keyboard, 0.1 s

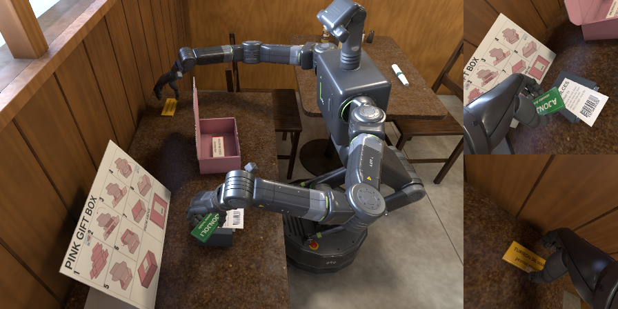R -302 832 1248, -1 100 0, -100 -1 7, 68, tips 15 5 125, 21 88 126, 4 88 125, -13 89 122, -27 90 109. L -65 755 517, 2 100 -4, 87 -4 -50, 45, tips 15 -13 124, 21 -72 125, 4 -74 125, -12 -75 122, -27 -70 109. Base. Camera 899, 0 70 72, 100 0 0

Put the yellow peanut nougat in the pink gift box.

R> x1 L> d5 r1 w23 q2 x15
